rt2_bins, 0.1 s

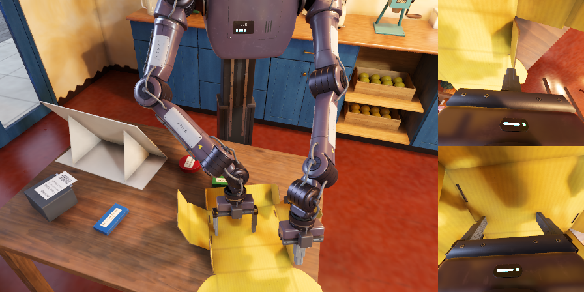R 496 -98 17, 24 0 -97, 2 100 0, 110. L 647 55 61, 31 0 -95, 1 100 0, 0. Base. Camera 1071 -226 844, -77 10 -63, 12 99 1

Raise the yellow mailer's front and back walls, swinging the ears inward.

0 128 128 128 128 128 128 0 124 128 127 128 128 128 253 128 128 128
